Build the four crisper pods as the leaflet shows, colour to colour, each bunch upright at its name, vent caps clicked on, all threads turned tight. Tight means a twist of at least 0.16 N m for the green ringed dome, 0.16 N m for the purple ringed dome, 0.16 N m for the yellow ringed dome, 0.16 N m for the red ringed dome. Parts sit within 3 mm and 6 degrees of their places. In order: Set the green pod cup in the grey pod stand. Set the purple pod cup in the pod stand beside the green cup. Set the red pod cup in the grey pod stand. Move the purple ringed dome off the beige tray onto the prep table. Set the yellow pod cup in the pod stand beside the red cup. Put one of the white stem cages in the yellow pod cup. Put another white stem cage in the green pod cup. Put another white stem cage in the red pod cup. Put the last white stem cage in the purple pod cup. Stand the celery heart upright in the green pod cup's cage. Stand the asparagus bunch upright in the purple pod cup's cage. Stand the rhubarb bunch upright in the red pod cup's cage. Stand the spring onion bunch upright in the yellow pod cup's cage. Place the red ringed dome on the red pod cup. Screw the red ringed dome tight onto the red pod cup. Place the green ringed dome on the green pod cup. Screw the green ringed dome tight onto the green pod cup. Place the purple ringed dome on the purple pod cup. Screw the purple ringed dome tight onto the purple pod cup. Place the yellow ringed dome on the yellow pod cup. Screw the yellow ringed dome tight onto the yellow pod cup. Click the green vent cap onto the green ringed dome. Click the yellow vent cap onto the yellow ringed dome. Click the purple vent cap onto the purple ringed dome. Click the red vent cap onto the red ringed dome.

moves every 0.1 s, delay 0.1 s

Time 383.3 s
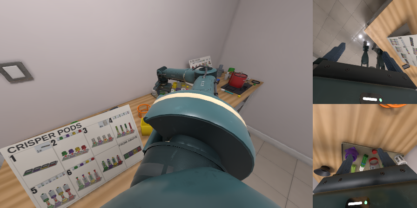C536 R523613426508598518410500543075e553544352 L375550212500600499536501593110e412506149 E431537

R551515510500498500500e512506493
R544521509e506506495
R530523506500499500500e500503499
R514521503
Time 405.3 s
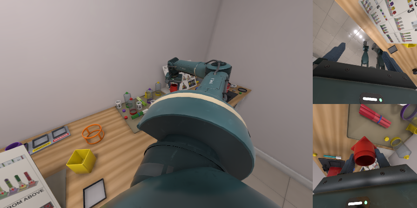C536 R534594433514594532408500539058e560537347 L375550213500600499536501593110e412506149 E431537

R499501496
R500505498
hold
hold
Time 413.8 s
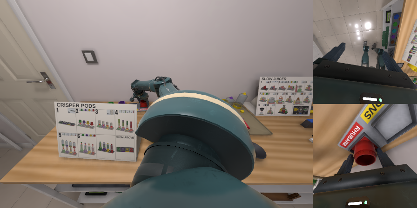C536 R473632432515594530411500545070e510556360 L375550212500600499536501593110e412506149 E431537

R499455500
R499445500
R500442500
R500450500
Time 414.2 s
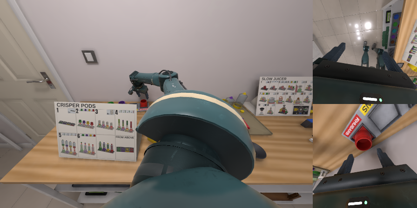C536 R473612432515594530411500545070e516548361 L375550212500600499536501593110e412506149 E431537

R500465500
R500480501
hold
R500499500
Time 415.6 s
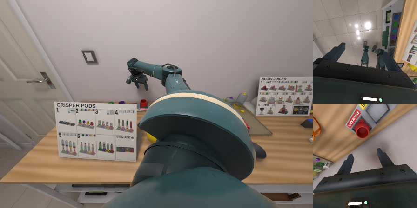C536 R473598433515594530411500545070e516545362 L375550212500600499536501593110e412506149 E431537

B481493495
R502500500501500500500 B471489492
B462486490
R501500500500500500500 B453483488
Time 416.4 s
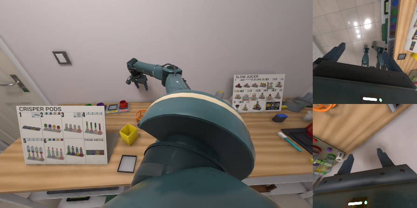C536 R473598432516594531411500545070e512545361 L375550212500600499536501593110e409506148 E431537

B437477483
B438478484
B441479484
B446480485
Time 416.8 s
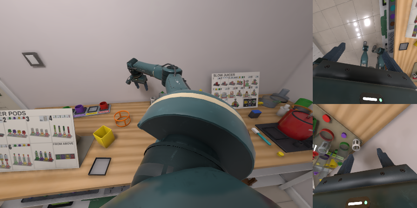C536 R473598432515594531411500545070e516545361 L375549212500600499536501593110e412506149 E431537

B452482487
B459485489
B467488491
B477491494
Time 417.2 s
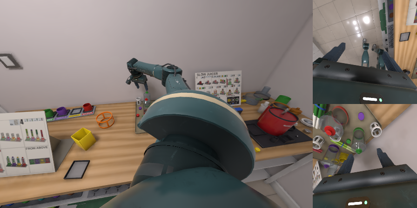C536 R473598433515594531411500545070e516545361 L375549212500600499536501593110e411506149 E431537

B487495497
B495497498
B493494497
B483486495
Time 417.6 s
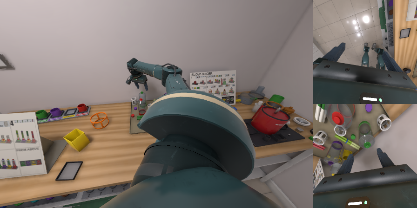C536 R473598433516594531411500545070e518545362 L375550213500600499536500593110e413506149 E431537

B472478492
B465472489
B462470487
B462470488
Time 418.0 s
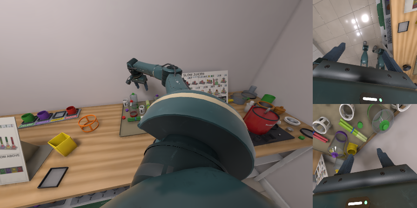C536 R473598433516594531411500545070e517545361 L375550212500600499536501593110e412506149 E431537

B465473489
B471477491
B480484493
B490492497
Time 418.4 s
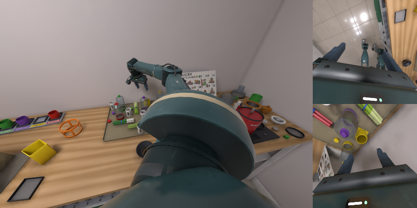C536 R473598432515594531411500545070e515545361 L375549212500600499536501593110e411506148 E431537

hold
hold
hold
hold
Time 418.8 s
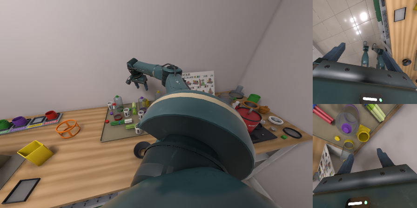C536 R473598432515594531411500545070e517545361 L375550212500600499536501593110e412506149 E431537

hold
hold
E501500
E513500
E539499
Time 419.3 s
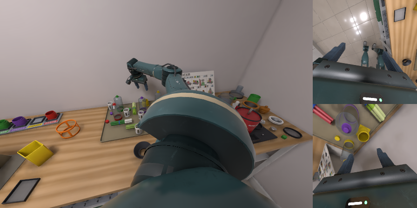C536 R475598433516594531411500546070e518545361 L375550214500600499537501593110e411506150 E432537

E570497
E592496
E594496
E572498
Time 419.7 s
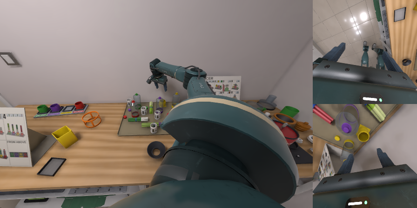C535 R543599429525594524431500572070e561546348 L377550255500600499565501576110e390506183 E451536

hold
hold
hold
hold
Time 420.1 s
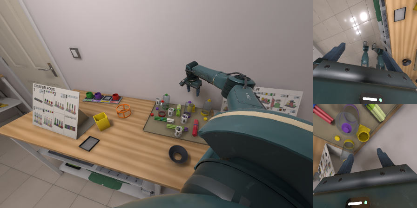C535 R571599421528594520442500581070e577546338 L382550272500600499575501566110e385506199 E459536

hold
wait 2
R499492499
R498485496499499501500
R494482486497496503500
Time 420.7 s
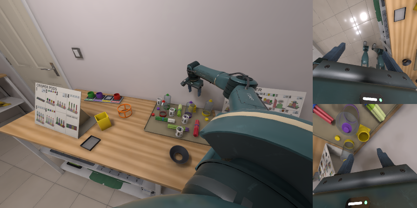C535 R571596421528594520442500581070e578545337 L382550273500600499575501566110e385506199 E459536

R489486475496493506507
R486501468494491507500
R485517467493491507500
R489524478495494505500
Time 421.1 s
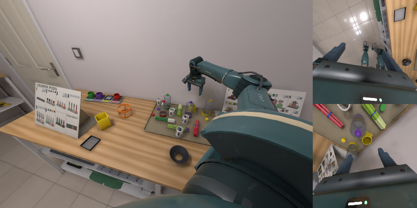C535 R566595408517597515432500573077e587544331 L382550273500600499575501566110e385506199 E459536

R495523490498497503500
R499516497
R500508499
hold
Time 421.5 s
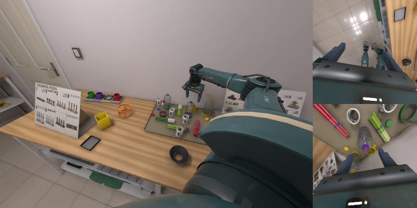C535 R564602406514598514430500571077e589544330 L382550273500600499575501566110e385506199 E459536

hold
hold
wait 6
R499507502
R498517504
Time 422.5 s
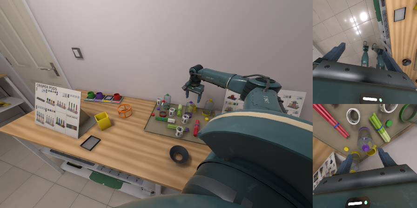C535 R564602406514598514430500572077e588545330 L382550273500600499575501566110e385506199 E459536

R498532503
R499542501
R500537500
R501525500500500500487
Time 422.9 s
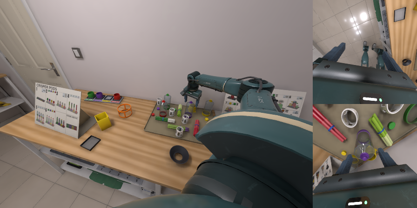C535 R564617407514598514430500572077e586548332 L382550273500600499575501566110e385506199 E459536

R500511500
hold
R500500500
hold
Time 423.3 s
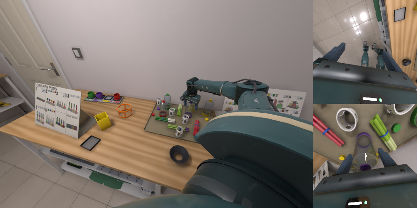C535 R564621407514598514430500572077e585549333 L382550273500600499575501566110e385506199 E459536

hold
hold
hold
R500500500500500500491
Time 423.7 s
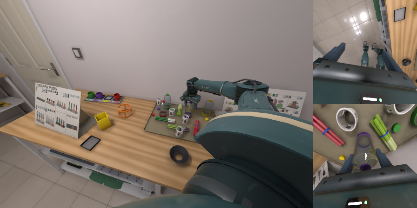C535 R564621407514598514430500572064e585549333 L382550273500600499575501566110e385506199 E459536

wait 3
R500500500500500500495
hold
hold
R500499500
R500496500
R499488499
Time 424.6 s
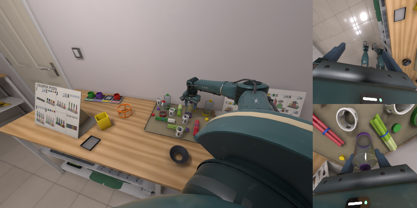C535 R564621407514598514430500572058e585548332 L382550273500600499575501566110e385506199 E459536

R498479498
R494465495
R487453490
R477454481
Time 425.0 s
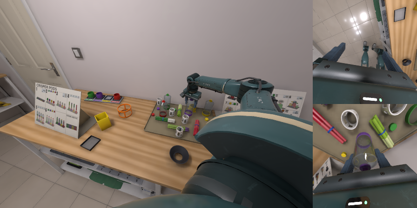C535 R562609405514598514430500572058e588545330 L382550273500600499575501566110e385506199 E459536

R468463473
R461477466
R456489463
R454498461
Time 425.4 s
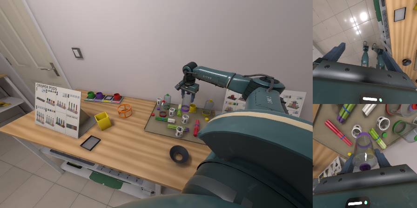C535 R545595391514598514430500572058e590544329 L382550273500600499575501566110e385506199 E459536

R454504460
R454508460e489502510
R454510461e484503512
R454510461e478504515
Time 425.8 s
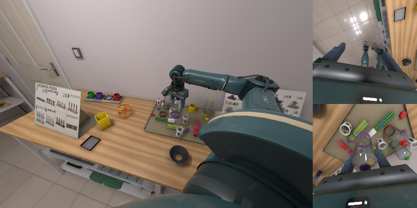C535 R528597376514598514430500572058e585545333 L382550273500600499575501566110e385506199 E459536

R455512461
R455514462
R457518462
R460525465
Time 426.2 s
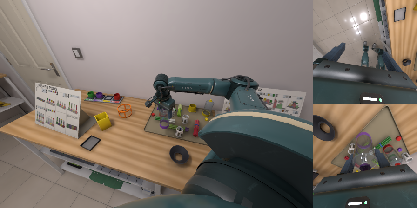C535 R506604357515598514430500572058e573549340 L382550273500600499575501566110e385506199 E459536

R464530469
R475531478
R487528488
R495518496
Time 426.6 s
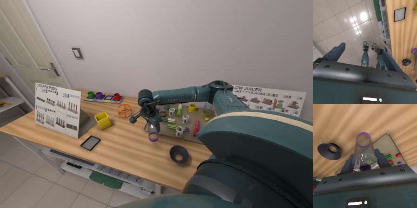C535 R495615348515598514430500572058e562556343 L382550273500600499575501566110e385506199 E459536

R499508499
R500502500
hold
hold
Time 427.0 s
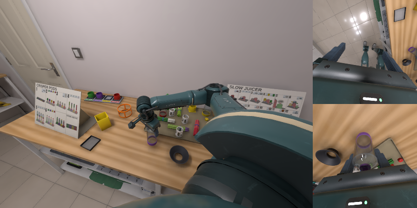C535 R494619347514598514430500572058e561557343 L382550273500600499575501566110e385506199 E459536

R501503500
R501507500
R500509500
R500508500e497498501
R500505500e499497501
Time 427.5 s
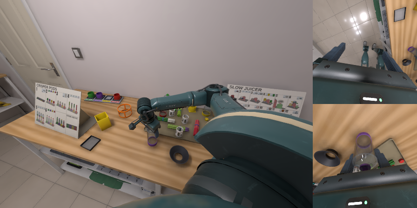C535 R495622347514598514430500572058e561557343 L382550273500600499575501566110e385506199 E459536

hold
hold
hold
hold
R500501500500500500513
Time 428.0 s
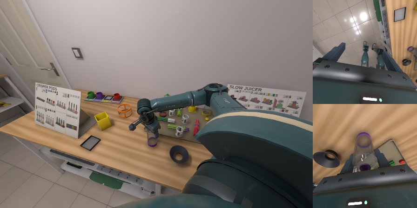C535 R495622348514598514430500572058e561556343 L382550273500600499575501566110e385506199 E459536

hold
hold
hold
R500495500
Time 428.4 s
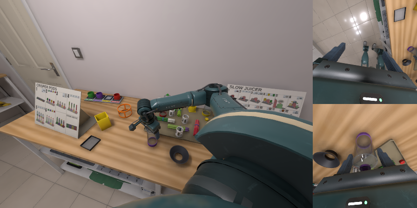C535 R495622348514598514430500572071e561557343 L382550273500600499575501566110e385506199 E459536

R500486500
R500473500
R500460501
R507458507499508502500
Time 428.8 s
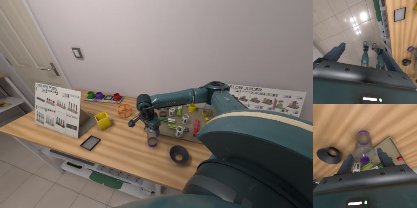C535 R495612347514598514430500572071e562553344 L382550273500600499575501566110e385506199 E459536

R519468518497522504500
R530482527495534507503
R536492534495542510500
R538499537497545512500
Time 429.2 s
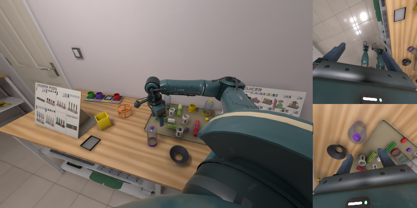C535 R508602360505600501478500597074e575548339 L382550273500600499575501566110e385506199 E459536

R538503538499546512500
R538505540501546512500
R538506541503545512500
R538507542506545512500
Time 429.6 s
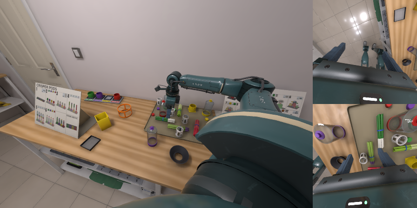C535 R523604375490599504537500593074e589545330 L382550273500600499575501566110e385506199 E459536

R539508542508546510500
R540509542509546509500
R541509543511546507500
R543509544512546505500
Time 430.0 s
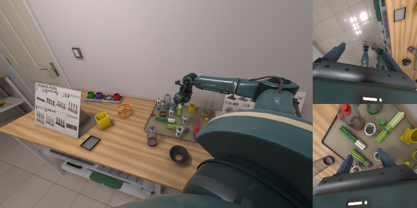C535 R540607394486596526588500547074e596542323 L382550273500600499575501566110e385506199 E459536

R544509543512545503500
R545511542513545501500
R545513542514546499500
R546516541513546497500
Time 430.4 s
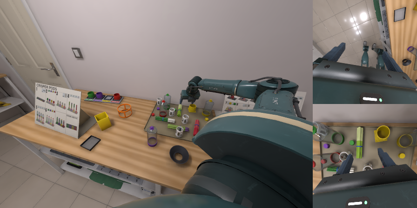C535 R560612412509589546598500481074e594544326 L382550273500600499575501566110e385506199 E459536

R546519539512545495500e469518526
R538522532510538494500
R525522522507526495500
R514520510503515496500
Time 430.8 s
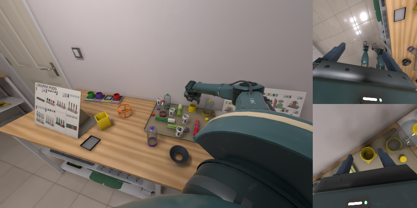C535 R577621426540581544574501432074e580552335 L382550273500600499575501566110e385506199 E459536

R504512504
R499505501
hold
hold
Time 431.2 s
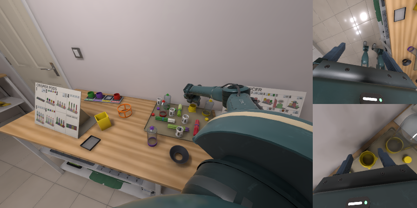C535 R578624427543580542570500429074e577554337 L382550273500600499575501566110e385506199 E459536

hold
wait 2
R498504497
R497509494
R498518495
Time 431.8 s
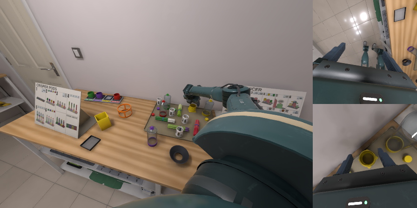C535 R577626426543580542570500429074e577555337 L382550273500600499575501566110e385506199 E459536

R500524498
R500522500
R500515500
R499507499
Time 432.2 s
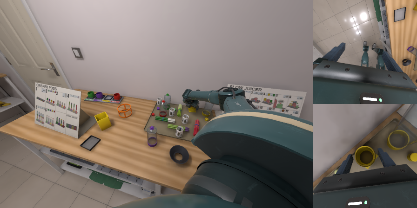C535 R577635425543580542570500429074e574559337 L382550273500600499575501566110e385506199 E459536

hold
R500500500
R500500500500500500488
R500500500
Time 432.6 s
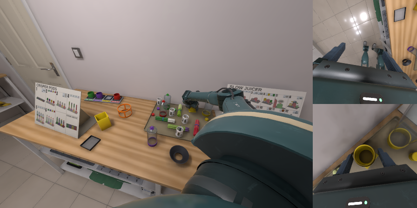C535 R577635425543580542570500429068e574559337 L382550273500600499575501566110e385506199 E459536

hold
hold
R500500500500500500490
hold
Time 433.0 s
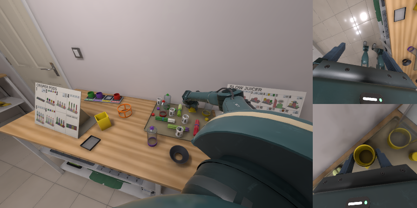C535 R577635425543580542570500429057e574559337 L382550273500600499575501566110e385506199 E459536

hold
hold
R500500500500500500495
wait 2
R500499500
R500496500
R500490500
R500482500
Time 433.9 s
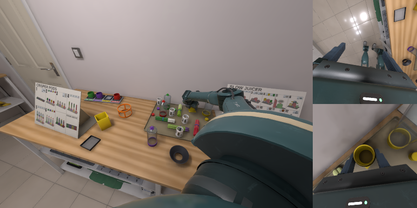C535 R577634425543580542570500429057e575558337 L382550273500600499575501566110e385506199 E459536

R500468498
R499456496
R499449493
R498447490
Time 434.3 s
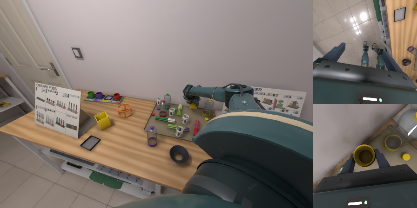C535 R576616423543580542570500429057e582551334 L382550273500600499575501566110e385506199 E459536

R497448487
R497451486
R497460487
R498471489
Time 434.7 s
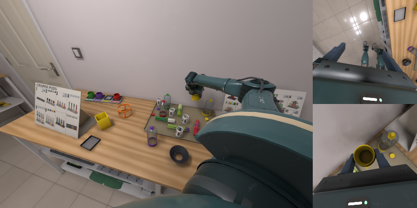C535 R575597418543580542570500429057e589545330 L382550273500600499575501566110e385506199 E459536

R498488493
R499501497
R500505499
hold
